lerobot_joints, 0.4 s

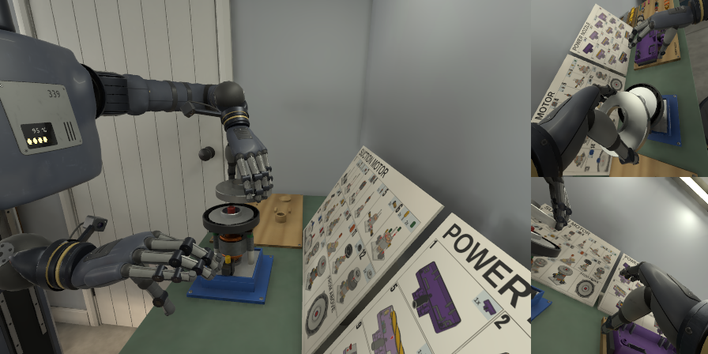R joints -30 12 -23 138 -51 -28 52, 414 -124 126, 76 11 -64, 65 -3 76, 96, tips 15 -12 123, 21 106 124, 4 106 125, -13 107 122, -28 104 102. L joints 87 58 -89 126 80 -54 13, 438 120 187, 0 1 -100, -53 85 1, 96, tips 15 21 119, 22 -114 120, 4 -114 122, -12 -111 119, -28 -104 102. Torso joints 752. Base. Camera 561 -421 372, -12 95 -28, 99 12 -1
{"right_j1.pos": -29.9, "right_j2.pos": 11.9, "right_j3.pos": -22.6, "right_j4.pos": 138.0, "right_j5.pos": -50.6, "right_j6.pos": -28.3, "right_j7.pos": 52.2, "right_grip.pos": 100, "right_thumb_x.pos": 15.0, "right_thumb_y.pos": -12.1, "right_thumb_z.pos": 123.1, "right_index_x.pos": 21.1, "right_index_y.pos": 105.7, "right_index_z.pos": 124.2, "right_middle_x.pos": 4.0, "right_middle_y.pos": 106.4, "right_middle_z.pos": 125.3, "right_ring_x.pos": -12.5, "right_ring_y.pos": 106.7, "right_ring_z.pos": 121.6, "right_little_x.pos": -28.2, "right_little_y.pos": 104.4, "right_little_z.pos": 102.2, "left_j1.pos": 87.1, "left_j2.pos": 58.2, "left_j3.pos": -89.0, "left_j4.pos": 126.1, "left_j5.pos": 80.4, "left_j6.pos": -53.9, "left_j7.pos": 12.5, "left_grip.pos": 100, "left_thumb_x.pos": 14.8, "left_thumb_y.pos": 20.9, "left_thumb_z.pos": 118.6, "left_index_x.pos": 21.5, "left_index_y.pos": -113.9, "left_index_z.pos": 119.9, "left_middle_x.pos": 4.2, "left_middle_y.pos": -114.1, "left_middle_z.pos": 122.0, "left_ring_x.pos": -12.3, "left_ring_y.pos": -110.9, "left_ring_z.pos": 119.3, "left_little_x.pos": -28.3, "left_little_y.pos": -104.4, "left_little_z.pos": 102.2, "t1.pos": 752.0, "forward.pos": 0.0, "left.pos": 0.0, "turn_left.pos": 0.0}

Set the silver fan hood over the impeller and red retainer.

{"right_j1.pos": -29.7, "right_j2.pos": 12.1, "right_j3.pos": -22.8, "right_j4.pos": 138.3, "right_j5.pos": -50.4, "right_j6.pos": -28.7, "right_j7.pos": 51.9, "right_grip.pos": 100, "right_thumb_x.pos": 14.9, "right_thumb_y.pos": -12.0, "right_thumb_z.pos": 123.1, "right_index_x.pos": 21.1, "right_index_y.pos": 105.6, "right_index_z.pos": 124.3, "right_middle_x.pos": 3.9, "right_middle_y.pos": 106.3, "right_middle_z.pos": 125.3, "right_ring_x.pos": -12.6, "right_ring_y.pos": 106.7, "right_ring_z.pos": 121.6, "right_little_x.pos": -28.2, "right_little_y.pos": 104.3, "right_little_z.pos": 102.2, "left_j1.pos": 86.4, "left_j2.pos": 50.6, "left_j3.pos": -89.6, "left_j4.pos": 127.6, "left_j5.pos": 74.5, "left_j6.pos": -54.8, "left_j7.pos": 20.7, "left_grip.pos": 100, "left_thumb_x.pos": 12.8, "left_thumb_y.pos": 10.3, "left_thumb_z.pos": 121.7, "left_index_x.pos": 21.2, "left_index_y.pos": -103.7, "left_index_z.pos": 123.5, "left_middle_x.pos": 5.3, "left_middle_y.pos": -105.6, "left_middle_z.pos": 123.7, "left_ring_x.pos": -12.3, "left_ring_y.pos": -105.0, "left_ring_z.pos": 121.3, "left_little_x.pos": -28.3, "left_little_y.pos": -104.4, "left_little_z.pos": 102.2, "t1.pos": 750.6, "forward.pos": -0.1, "left.pos": 0.0, "turn_left.pos": 0.0}
